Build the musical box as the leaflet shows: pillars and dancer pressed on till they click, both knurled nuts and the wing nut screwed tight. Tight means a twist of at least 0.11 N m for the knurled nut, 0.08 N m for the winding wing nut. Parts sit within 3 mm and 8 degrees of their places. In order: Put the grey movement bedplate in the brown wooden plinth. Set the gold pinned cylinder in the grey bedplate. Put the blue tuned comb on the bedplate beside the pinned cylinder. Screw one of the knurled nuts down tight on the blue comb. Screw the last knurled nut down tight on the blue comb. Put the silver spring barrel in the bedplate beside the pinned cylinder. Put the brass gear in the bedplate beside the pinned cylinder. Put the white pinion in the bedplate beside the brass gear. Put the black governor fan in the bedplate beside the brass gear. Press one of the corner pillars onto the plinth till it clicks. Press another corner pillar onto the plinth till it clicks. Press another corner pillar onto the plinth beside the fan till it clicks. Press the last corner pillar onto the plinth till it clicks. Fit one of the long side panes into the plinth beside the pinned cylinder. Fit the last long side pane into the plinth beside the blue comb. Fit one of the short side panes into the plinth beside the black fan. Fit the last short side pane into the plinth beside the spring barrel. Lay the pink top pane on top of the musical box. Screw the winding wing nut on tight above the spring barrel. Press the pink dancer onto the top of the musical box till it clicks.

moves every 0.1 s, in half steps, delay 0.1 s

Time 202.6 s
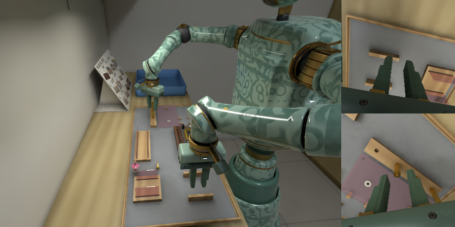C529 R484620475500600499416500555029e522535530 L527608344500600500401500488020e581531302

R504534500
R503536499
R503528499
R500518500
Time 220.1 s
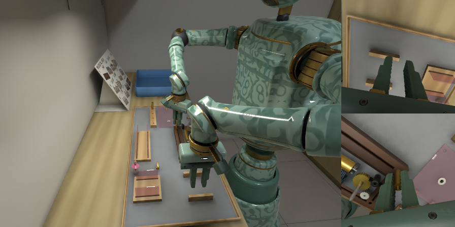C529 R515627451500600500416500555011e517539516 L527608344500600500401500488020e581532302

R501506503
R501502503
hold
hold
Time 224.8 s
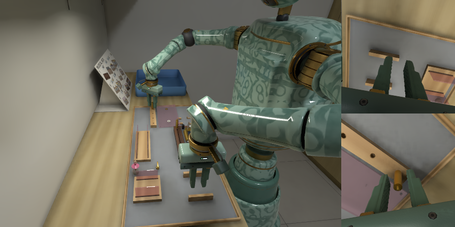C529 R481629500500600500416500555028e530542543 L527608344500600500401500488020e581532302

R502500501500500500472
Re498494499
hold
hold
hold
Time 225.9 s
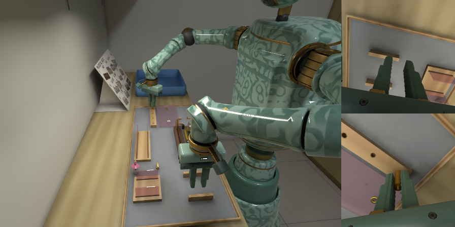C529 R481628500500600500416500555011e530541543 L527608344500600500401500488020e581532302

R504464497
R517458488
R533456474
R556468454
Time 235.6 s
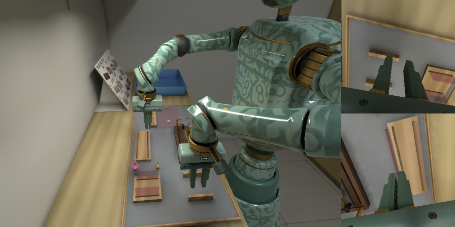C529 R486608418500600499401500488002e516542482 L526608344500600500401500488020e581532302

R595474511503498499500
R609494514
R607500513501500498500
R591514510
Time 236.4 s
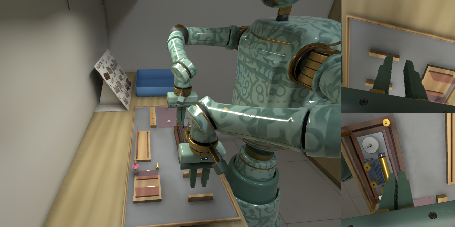C529 R518607422500600500401500488002e514533491 L527608344500600500401500488020e581532302

hold
hold
hold
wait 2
R500512500
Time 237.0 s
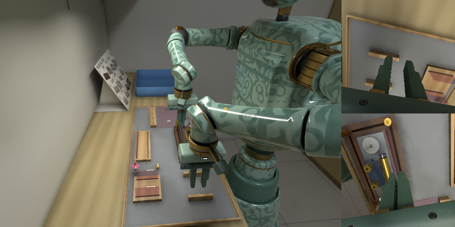C529 R518609422500600500401500488002e514534491 L527608344500600500401500488020e581532302

R501526498500502500500
R503540499
R502548501499504502500
R502546501
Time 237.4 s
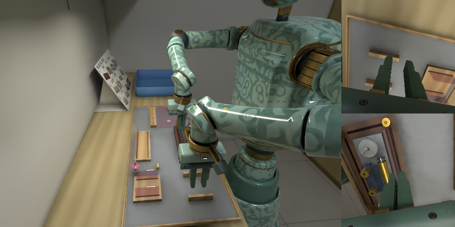C529 R518616421500600501401500489002e515538490 L527608344500600500401500488020e581532302

R502538501
R500526500
R500516500
R502506501
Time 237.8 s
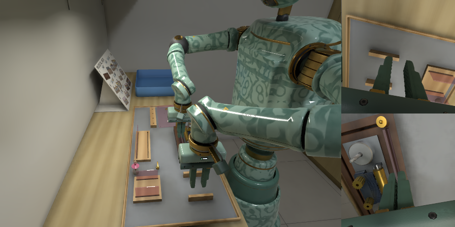C529 R518623421500600500400500490002e515544489 L527608344500600500401500488020e581532302

hold
R500504500
hold
R500498500500500500500
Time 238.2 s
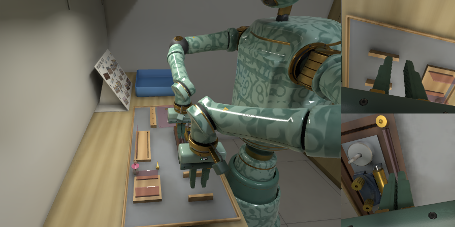C529 R518624421500600500400500490002e515545489 L527608344500600500401500488020e581532302

R500502500
R500506500
R500508500
R500506500
R500504500
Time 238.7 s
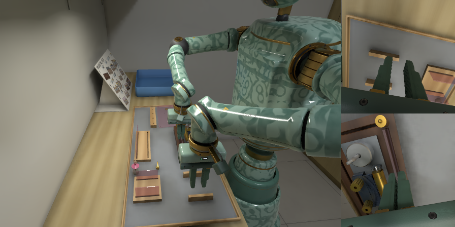C529 R518625421500600500401500490002e515545489 L527608344500600500401500488020e581532302

hold
hold
R500500500
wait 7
R500500500500500500511
hold
hold
hold
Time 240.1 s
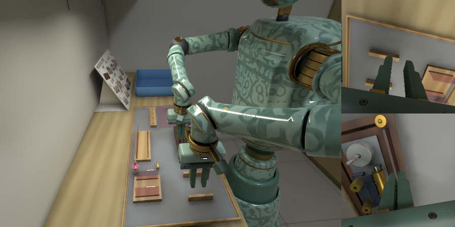C529 R518625421500600500401500490002e515546489 L527608344500600500401500488020e581532302

hold
hold
R502498501
hold
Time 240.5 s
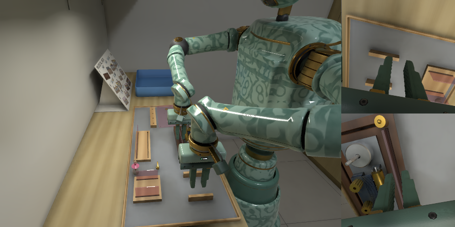C529 R518625421500600500401500490013e515546489 L527608344500600500401500488020e581532302

hold
R500496500
R500484500
R496468500
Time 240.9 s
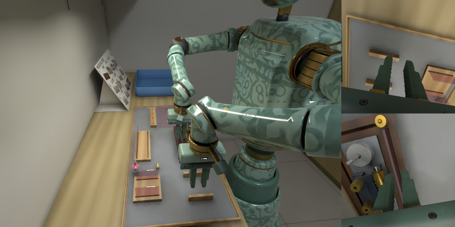C529 R518625421500600500401500490013e515545489 L527608344500600500401500488020e581532302

R473456500
R446454500
R420470500
R404490499500498500506
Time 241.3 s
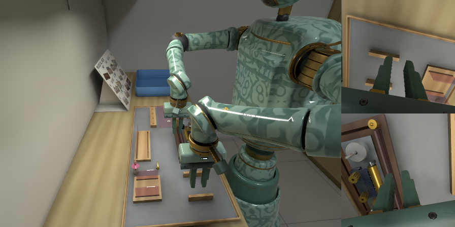C529 R512617421500600500401500490013e515540490 L527608344500600500401500488020e581532302

R399500501
R399500501
R399500501
R406504500501498503500
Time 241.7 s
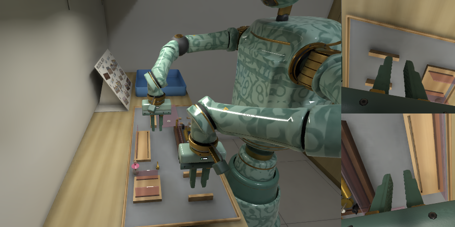C529 R491615421501600500401501489019e515543487 L527608344500600500401500488020e581532302

R421516501
R442528500
R466532501
R487530500
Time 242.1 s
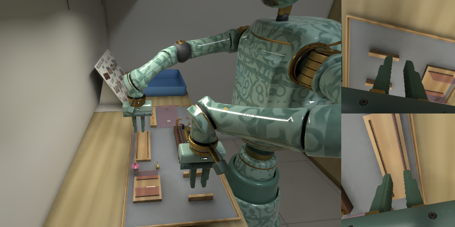C529 R474618421501600500401501488019e518548476 L526608344500600500401500488020e581532302

R496518498
hold
hold
hold
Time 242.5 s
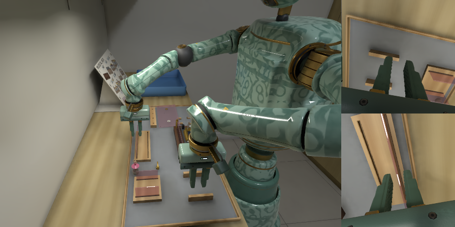C529 R472622421500600500401500488019e519551473 L527608344500600500401500488020e581532302

R502512501
R502524501500502500500
R503526499
R503518499
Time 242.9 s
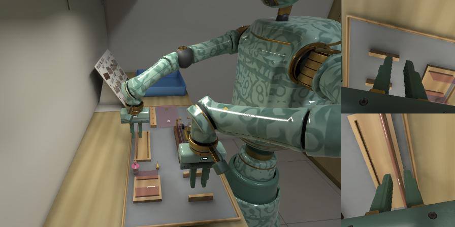C529 R472626421500600500401500489019e520552472 L527608344500600500401500488020e581532302

R502510501
hold
hold
R500498500500500500481
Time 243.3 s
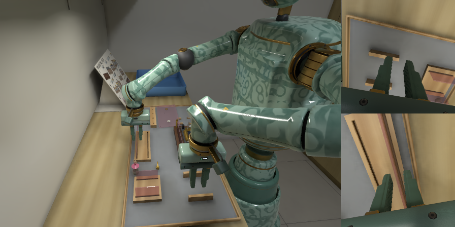C529 R472628421500600500401500489019e521554471 L527608344500600500401500488020e581532302

hold
hold
R502500501
hold
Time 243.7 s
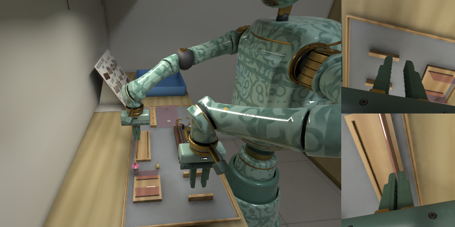C529 R472628421500600500401500489002e521554471 L527608344500600500401500488020e581532302

hold
R502490501
R502480501
R500468500
R500460500
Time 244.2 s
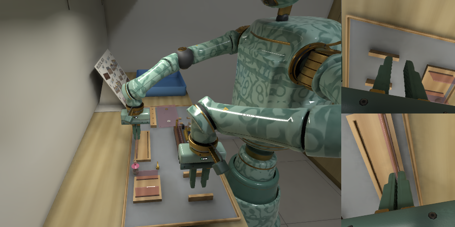C529 R472626421500600500401500489002e520553472 L526608344500600500401500488020e581532302

R500446500
R502434501e488456519
R515418501e485444530
R531412504e485442544
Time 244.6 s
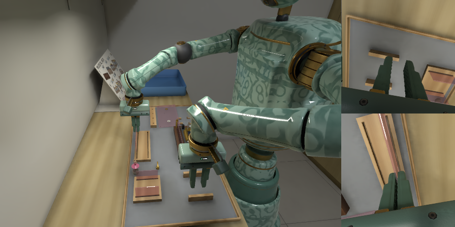C529 R472615421499600500401499489002e518546476 L526608344500600500401500488020e581532302

R564438507e488452559
R593472511e491466563
R607494513e495476555
R609498514499498497500
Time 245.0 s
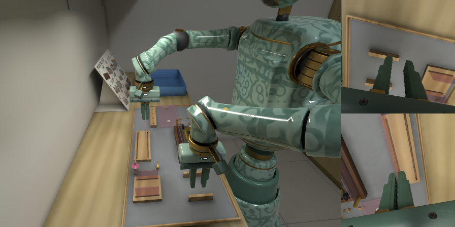C529 R485602422499600500401499489002e515536488 L527608344500600500401500488020e581532302

R612500513
R612500513
R612500513
R612500513
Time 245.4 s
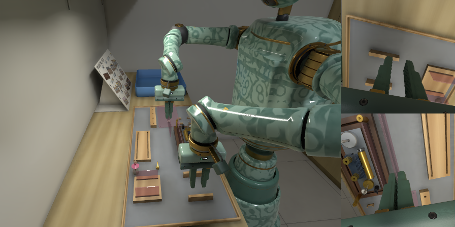C529 R508602425499600499401499488002e514532496 L527608344500600500401500488020e581532302

R607500513
R606502512
R589514511
R568526507
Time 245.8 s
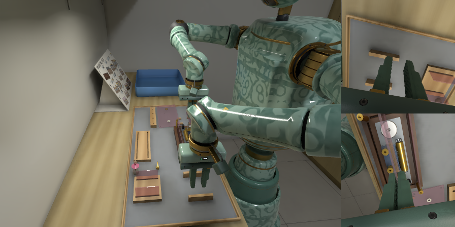C529 R531602428499600500401499488002e515528496 L527608344500600500401500488020e581532302

R540532504
R517528502
R506516501
hold
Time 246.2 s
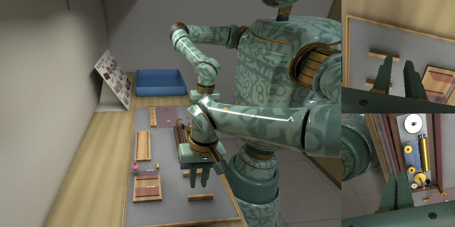C529 R540608429500600500401500488002e514531493 L527608344500600500401500488020e581532302

hold
hold
R500500500
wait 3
R503512499
R503526499
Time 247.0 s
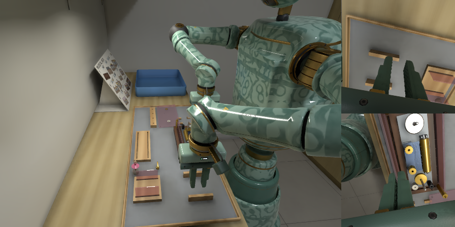C529 R540609429500600500401500488002e514532493 L527608344500600500401500488020e581532302

R503540499500502500500
R502548501
R502544501
R502538501
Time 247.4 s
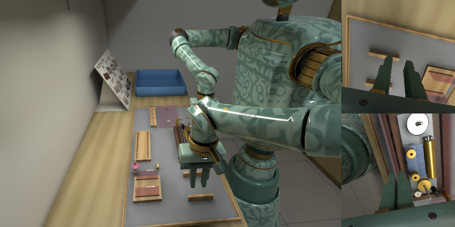C529 R541617429500600500401500489002e514538492 L527608344500600500401500488020e581532302

R500528500
R500516500
R502506501
R502502501
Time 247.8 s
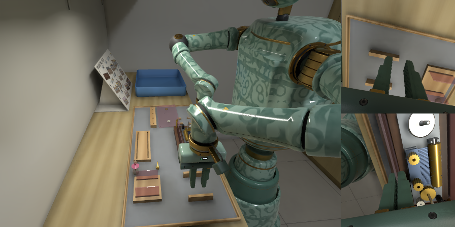C529 R540624429500600500401500489002e515543491 L527608344500600500401500488020e581532302

hold
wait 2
R502502501
R502506501
R502510501
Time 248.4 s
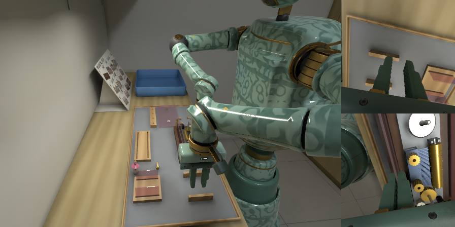C529 R541624429500600500401500489002e515543491 L527608344500600500401500488020e581532302

R500508500
R500504500
hold
hold
R500500500500500500500
